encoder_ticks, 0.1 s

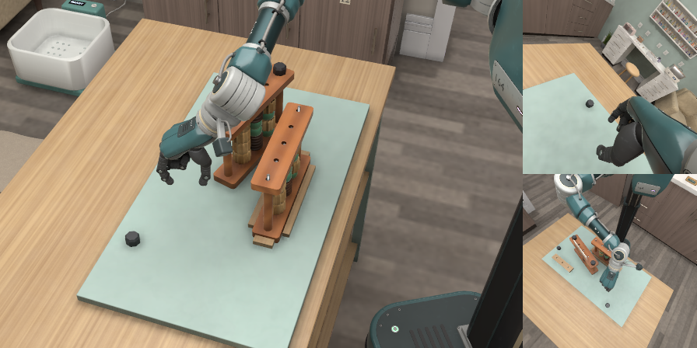R joints 89 33 -107 90 50 -65 85, 642 -104 152, -1 0 -100, 97 -23 -1, 30, tips 15 15 125, 15 77 125, 6 43 74, -10 40 66, -21 39 60. Torso joints 758. Base. Camera 671 771 1064, -13 -68 -72, -98 20 0
3058,2428,834,3076,2621,1307,3015,30,15,15,125,15,77,125,6,43,74,-10,40,66,-21,39,60,758,0,0,2048

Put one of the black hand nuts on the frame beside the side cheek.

3025,2365,823,2927,2639,1404,2933,30,15,15,125,15,78,126,6,43,74,-10,40,66,-21,39,59,759,0,0,2048
